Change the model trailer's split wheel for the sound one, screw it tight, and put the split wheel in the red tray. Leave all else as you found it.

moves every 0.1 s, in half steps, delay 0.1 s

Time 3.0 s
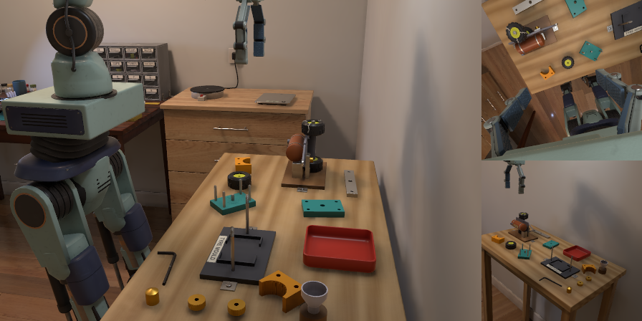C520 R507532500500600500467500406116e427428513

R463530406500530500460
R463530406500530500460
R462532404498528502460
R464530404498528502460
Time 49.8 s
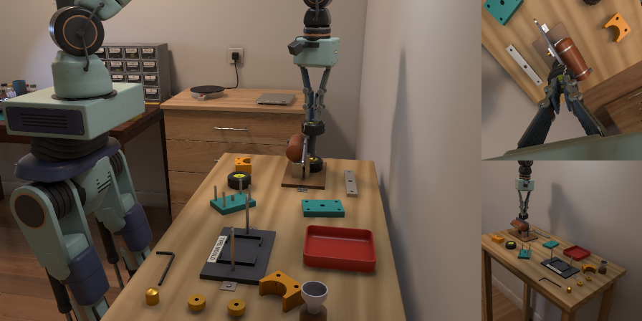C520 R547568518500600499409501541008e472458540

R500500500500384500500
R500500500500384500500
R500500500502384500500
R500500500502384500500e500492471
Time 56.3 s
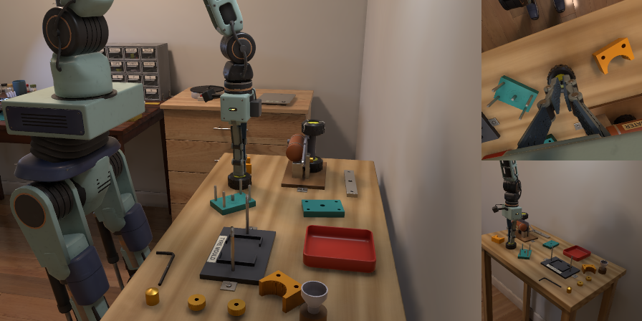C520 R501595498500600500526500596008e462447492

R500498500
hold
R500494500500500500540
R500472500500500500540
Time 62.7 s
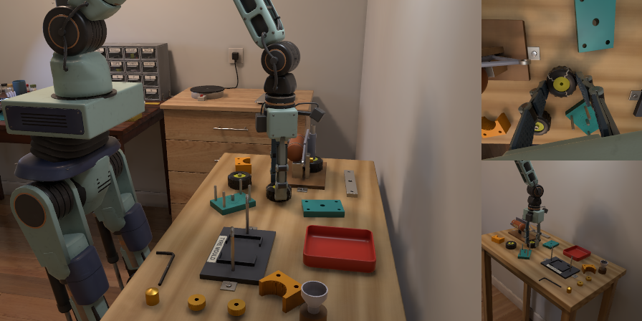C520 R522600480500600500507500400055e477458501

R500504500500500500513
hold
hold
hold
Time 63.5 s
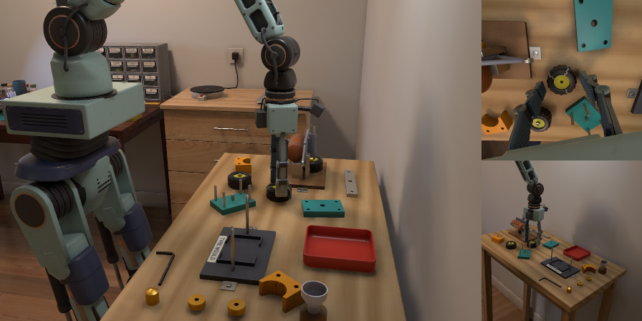C520 R522596480500600500508500400069e475456501

R490468506500444500500
R480478518500422500500
R467486528500408500500
R455494535500402500500
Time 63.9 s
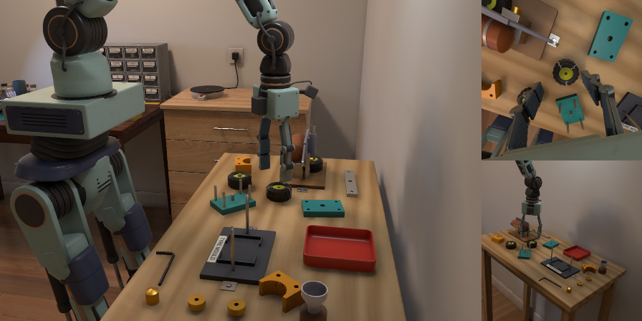C520 R519589483500600500554500416077e469450499

R450500540500400500500
R450502542500398500500
R453500539502404500500
R455500537502408502500
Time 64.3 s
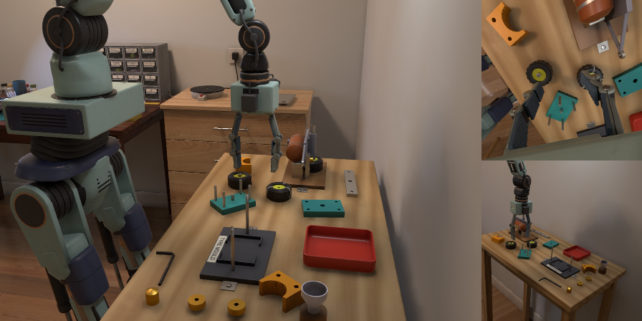C520 R509589492501600500597499476076e462445496

R460500532500420500500e482490500
R470502526500440500500
R482502517500464500500
hold
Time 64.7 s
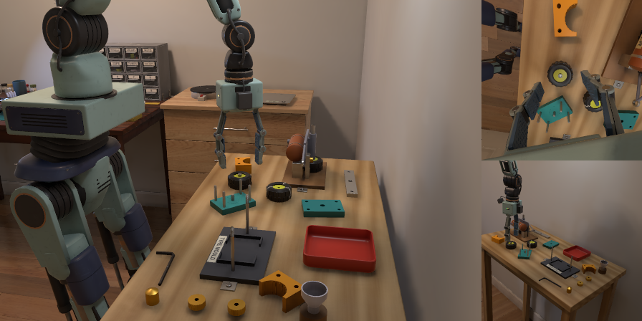C520 R501589498501600500596500529077e458443496

R498500500502498502500
hold
R500500500500500500500
hold
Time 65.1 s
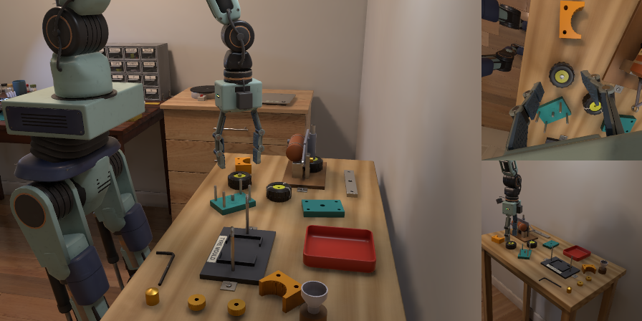C520 R500589498500600500595500533076e458443495

hold
R500516500
R500530500
R500534500
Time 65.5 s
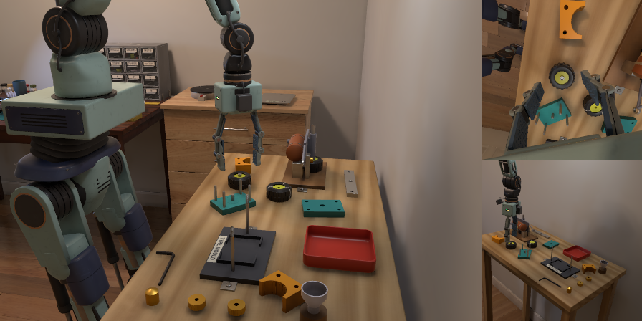C520 R500592498500600500594500533076e459444495

R500530500
R500528500
R500528500500500500473
R500518500
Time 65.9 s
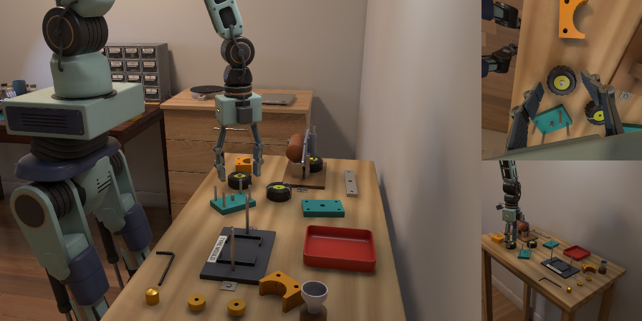C520 R500598498500600500594500533076e464448495

hold
hold
hold
hold
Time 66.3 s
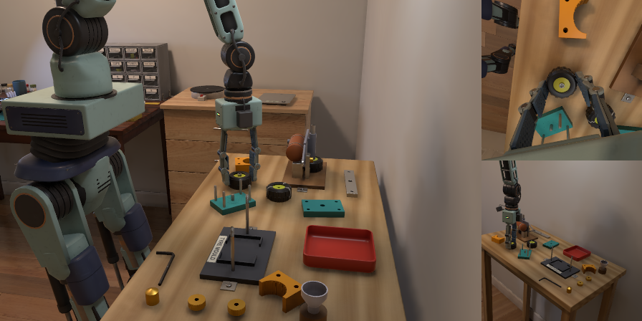C520 R500600498500600500594500533056e466449495

R500494500500500500492
R500470500500496500500
R500442500500488500500
R498416500500476500500
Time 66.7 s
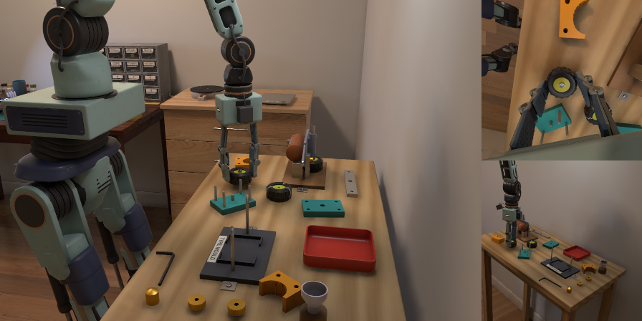C520 R501595498500600500594500535056e464447495

R500398500500466500500
R504390501500462500500
R513390507502458500500
R535406520502454502500
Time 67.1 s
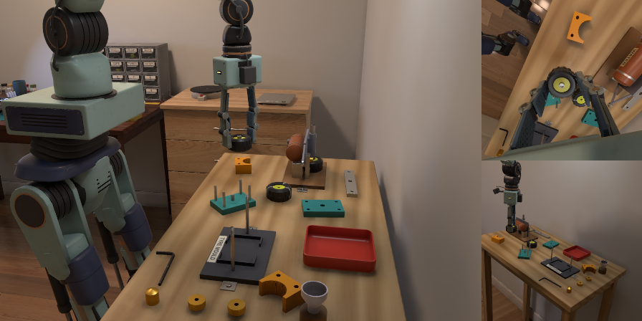C520 R501573498501600500582500558056e447437495

R560424534500452502500
R582454547500454502500e534514501
R594480556502458500500e564530496
R600498557502460498500
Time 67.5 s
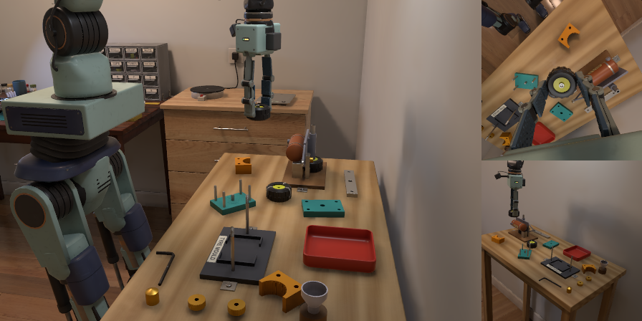C520 R515559506499600500557501582056e444435496

R596504556500460498500
R585510550500464498500
R569516540500468498500
R542528524501476496500
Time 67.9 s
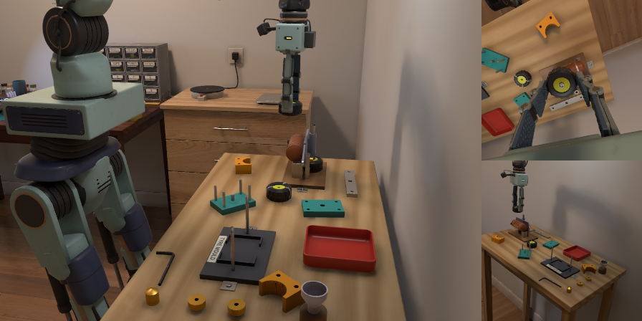C520 R534560517499600500532501595056e461445495

R514532509501484496500
R502522502500492498500
hold
hold
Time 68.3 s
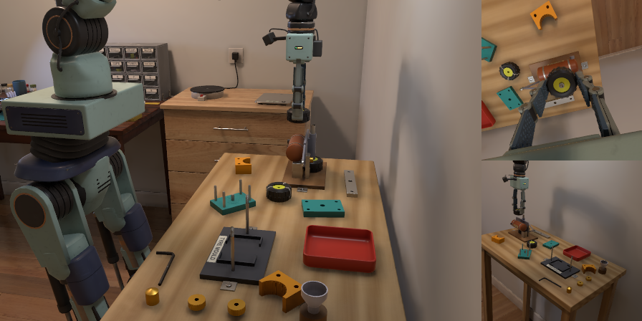C520 R538566520500600500521500598056e467450495

R498500500500500500500
R502500498
R517500496
R533504491
R537506490
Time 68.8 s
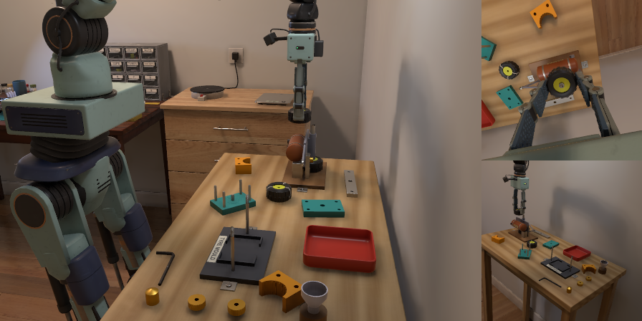C520 R540565519500600500521500598056e468451495

R535506491
R524506495
R511510496
hold
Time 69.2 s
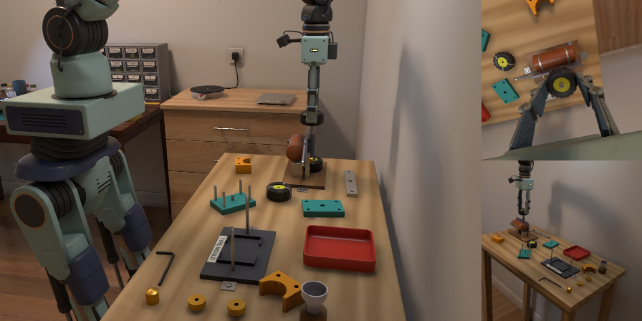C520 R547567517500600500521500598056e473456494

R500502498
hold
R502502500
hold
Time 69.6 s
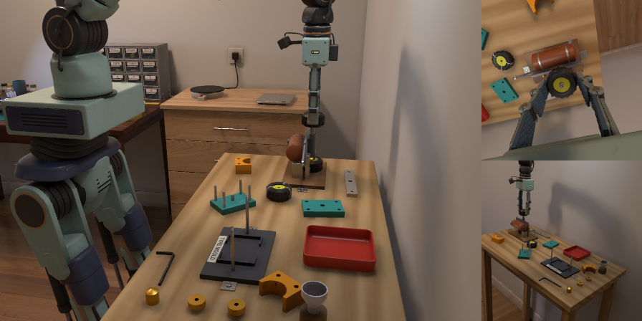C520 R547568517500600500521500598056e473456494

R502502502
R499500504
hold
R498500500
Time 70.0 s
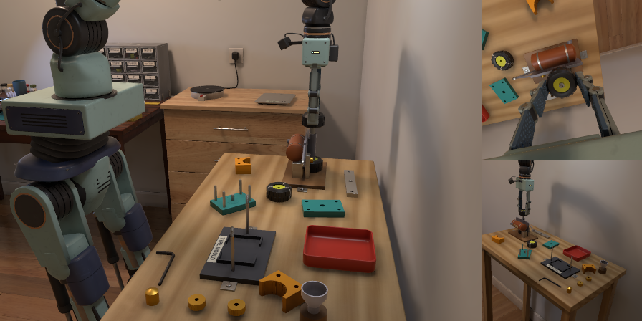C520 R547568517500600500521500598056e474457494

R496500499
R498500498
R501500496
R503500497
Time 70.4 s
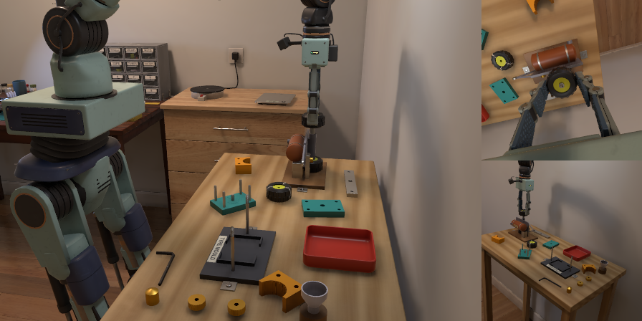C520 R547568517500600500521500598056e473456494

R502500498
R502502500
R500504502
hold
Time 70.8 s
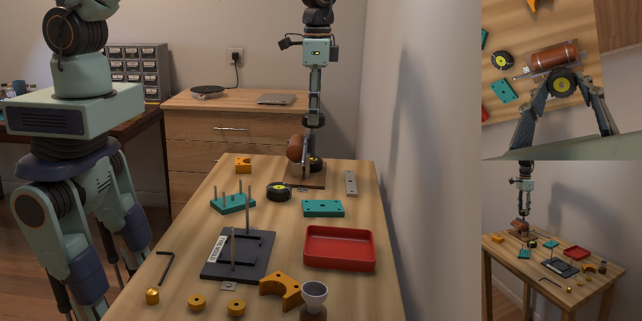C520 R547568517500600500521500598056e474457494

hold
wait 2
R500508500
R498516500
R500522500
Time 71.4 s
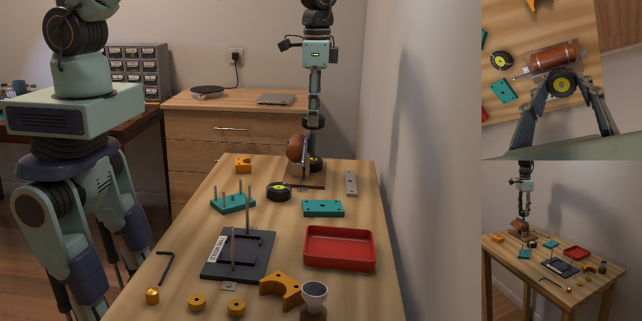C520 R547570517500600500521500598056e474457494

R500520500500500500512
hold
R500506500
hold
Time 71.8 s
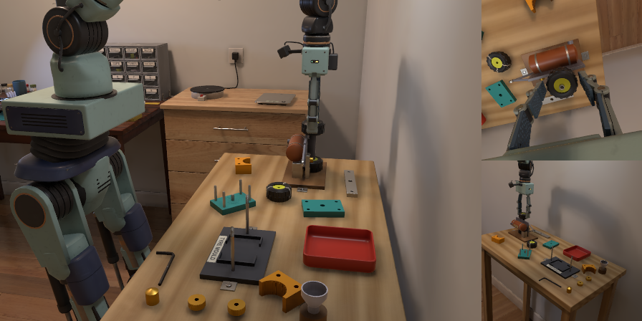C520 R547573517500600500521500598068e475459494

R500498500
R500486500
R500476500
R500472498
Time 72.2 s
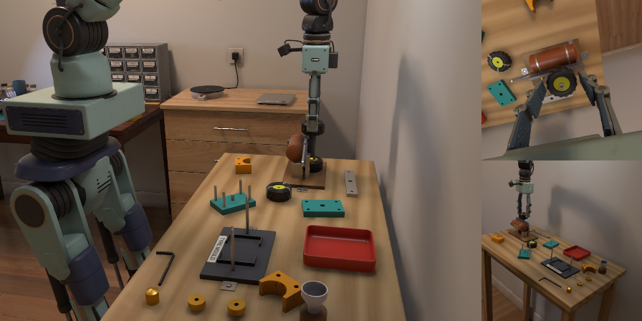C520 R547571517500600500521500598068e475458494

R498476500500498500472
R500486500500484500500
R500498500500472500500
R500502498500480500500
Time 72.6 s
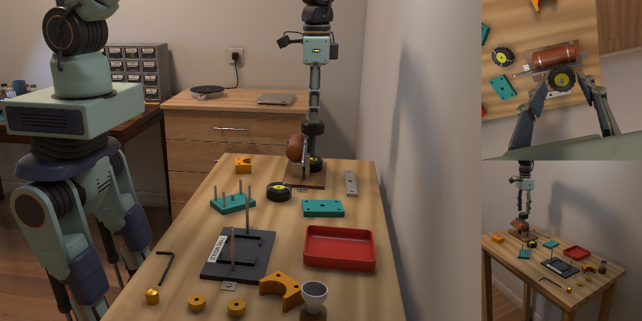C520 R547567517500600500513500599055e473456494

hold
hold
R500500502500500500474
hold
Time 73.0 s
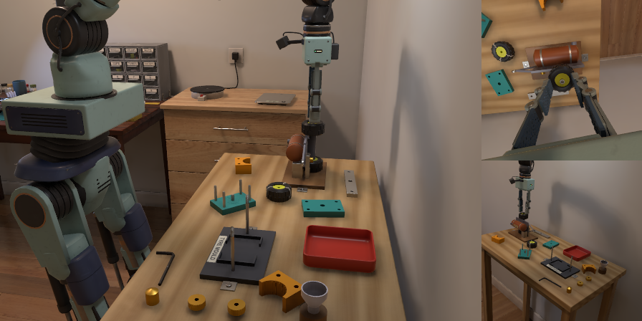C520 R547567517500600500507500600040e473457493

R500500500
hold
hold
hold
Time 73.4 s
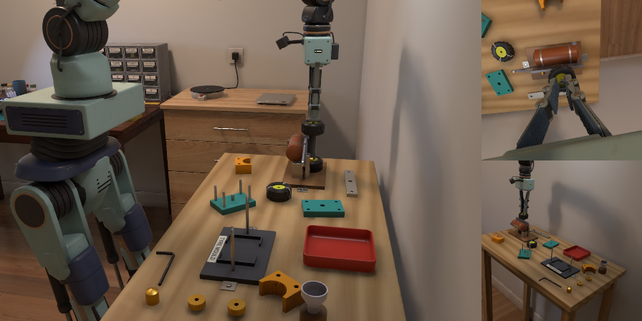C520 R547567517500600500507500600014e473457493

R500502500
R500506500
R500510500
R500508500
hold
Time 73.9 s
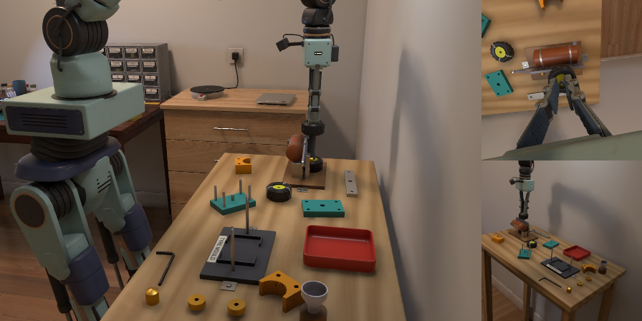C520 R547569517500600500507500600014e474457493

hold
R500502500500500500493
R500502500500500500493
R500502500500500500493
hold
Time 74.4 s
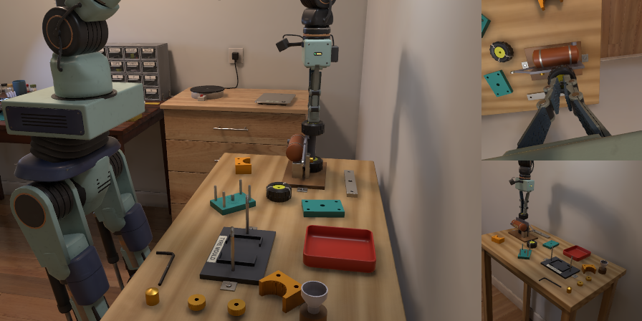C520 R547569517500600500507500600009e474457493

R500500500500526500500
R500498500500572500500
R500498500500606500500
R500498500500616500500
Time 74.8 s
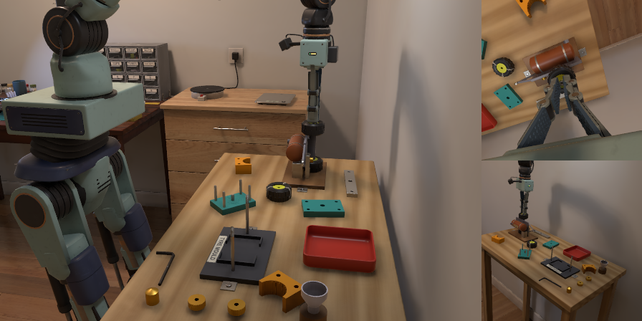C520 R547569517500600500541500591009e474456495

R500498498500618500500
R500498498500618500500
R500498498500616500500
R498498498500616500500
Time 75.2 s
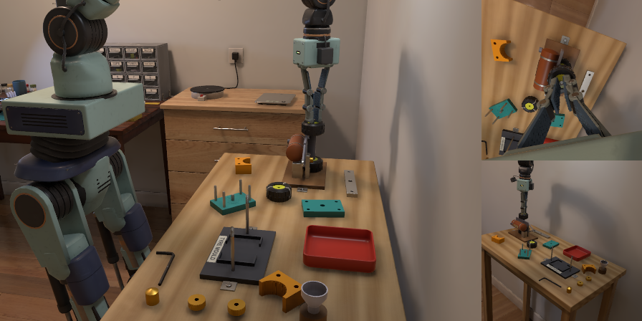C520 R547569517500600500597500526009e473454502

R498498498500618500500
R498498498500616500500
R498498498500618502500
R498498498500618502500
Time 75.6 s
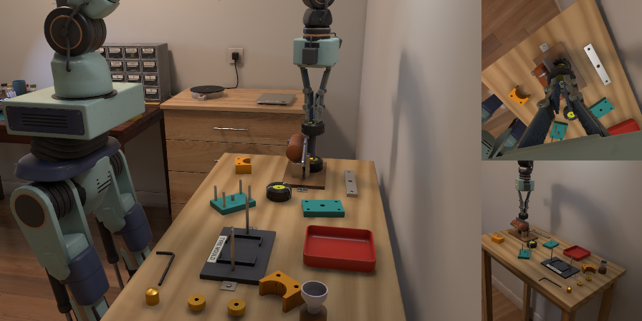C520 R547568517500600500581500442009e473453509

R498498498500618500500
R498498498500618500500
R498498498500616500500
R498498498500616502500
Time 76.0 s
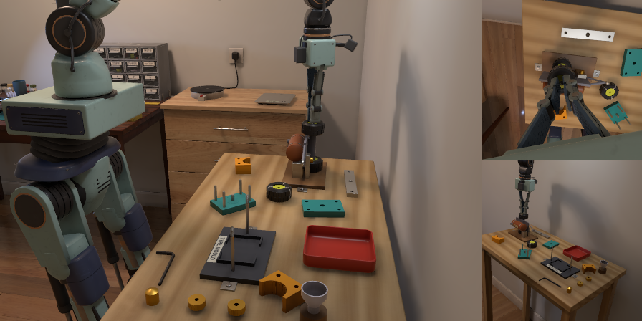C520 R547568517500600501505501400009e472452516

R498498498500616502500
R498498500498614502500
R498498500498614500500
R498498498500616500500
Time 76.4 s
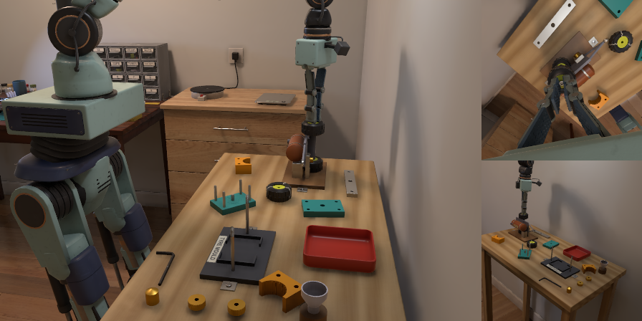C520 R547568517500600500427500432008e472453524

R498498498500618500500
R498498498500616502500
R498498500498616502500
R498500500498616502500e499512543
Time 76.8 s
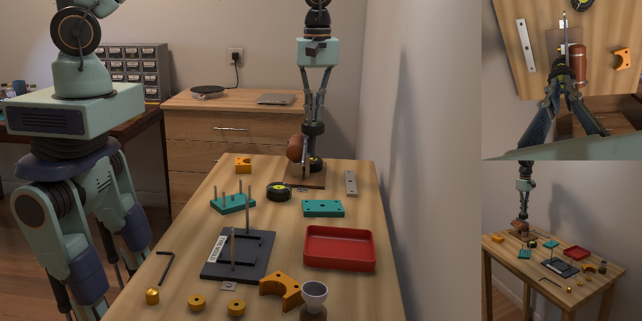C520 R547568517500600501401500514008e472454531

R498500500498616500500
R498500498500618500500
R498500498500616500500
R498500498498618502500
